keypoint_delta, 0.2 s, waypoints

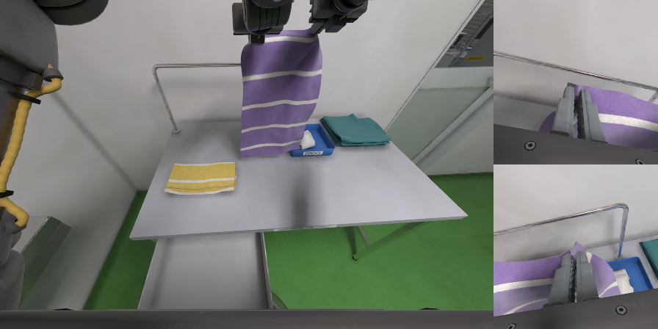R 198 77 596, -6 52 85, 100 0 7, 4. L 18 80 583, -6 31 95, 100 0 7, 6. Base. Head 0 47. Camera 1402, 0 73 68, 100 0 0

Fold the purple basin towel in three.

R501500500505500500496500499 L499499500504500501495500500 B500500500 E499500
